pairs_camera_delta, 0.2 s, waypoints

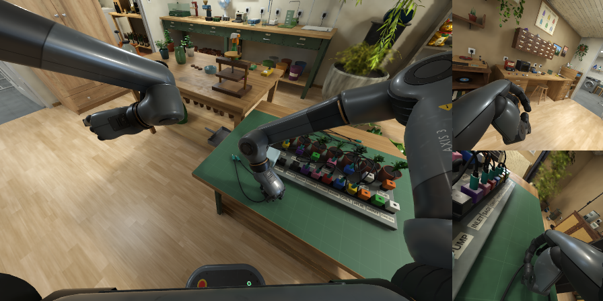R 158 164 559, -1 68 73, 62 58 -53, 0, tips 18 37 107, 24 51 109, 6 45 63, -14 43 57. L -336 -77 429, -62 -3 78, 72 -41 56, 0, tips 13 -40 107, 25 -53 109, 6 -43 71, -13 -41 63. Base. Head -1 47. Camera 528, 0 -68 -74

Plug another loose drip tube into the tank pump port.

R: thumb thumb_x=+2 thumb_y=+13 thumb_z=-7 index index_x=-1 index_y=-12 index_z=-8 middle middle_x=+0 middle_y=+0 middle_z=+1 ring ring_x=+0 ring_y=+0 ring_z=+0 | L: position x=+0 y=+0 z=+0 thumb thumb_x=+2 thumb_y=-7 thumb_z=-3 index index_x=-1 index_y=+7 index_z=-4 middle middle_x=+0 middle_y=-1 middle_z=-2 ring ring_x=+0 ring_y=+0 ring_z=-3
